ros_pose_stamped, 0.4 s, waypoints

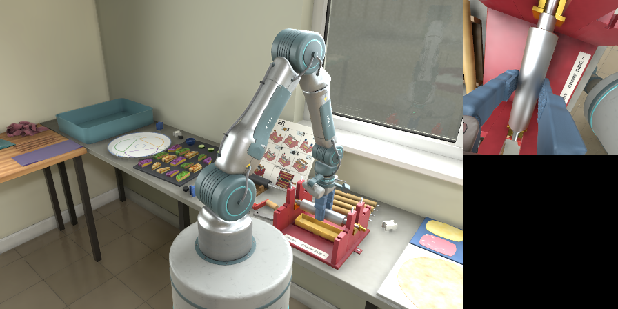R 60 -410 91, 0 -1 -100, -30 95 -1, 39. Base. Camera -671 417 838, 76 -48 -43, -53 -85 0
pose: {position: {x: 0.0596, y: -0.4096, z: 0.0909}, orientation: {x: 0.150, y: -0.989, z: 0.005, w: 0.002}}
gripper: {position: 0.0386}
base: {forward: 0.0000, left: 0.0000, turn_left: 0.000}

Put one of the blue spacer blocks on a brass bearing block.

pose: {position: {x: 0.0584, y: -0.4082, z: 0.0890}, orientation: {x: 0.150, y: -0.989, z: 0.004, w: 0.002}}
gripper: {position: 0.0536}
base: {forward: -0.0001, left: 0.0000, turn_left: 0.000}
